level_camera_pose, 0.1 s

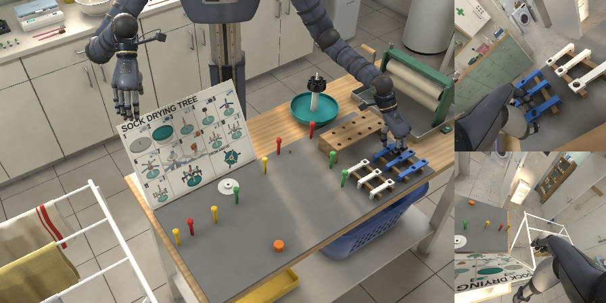R -306 789 1004, 0 100 0, -2 0 -100, 96, tips 15 -12 123, 21 106 124, 4 106 125, -13 107 122, -28 104 102. L 512 1079 1069, 0 100 0, -53 0 85, 27, tips 15 -26 124, 23 -67 125, 6 -68 125, -10 -40 66, -21 -39 60. Base. Camera 1984, -4 71 71, 100 5 0
R423697501500600500498500400096t500500500i500500500m500500500r500500500l500500500 L628770517500600500447500585027t500500500i500500500m500500500r500500500l500500500 B500500500

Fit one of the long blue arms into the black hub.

L628770517500600500447500585004t500492500i500505500m500504500
